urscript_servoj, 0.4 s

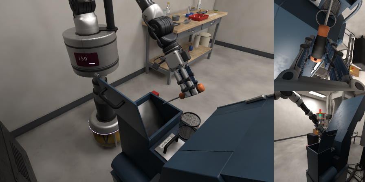R joints -46 57 75 2 7 -22, 549 541 1126, 45 47 -76, -86 47 -21, 32. Torso joints 272. Camera 1033 359 1485, -79 -4 -61, -4 100 -2
servoj([-0.8048, 1.0022, 1.3135, 0.0415, 0.1212, -0.3779])
rq_move(187)
set_torso([0.272])

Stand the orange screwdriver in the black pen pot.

servoj([-0.7983, 1.1095, 1.1557, 0.0498, -0.0569, -0.1623])
rq_move(255)
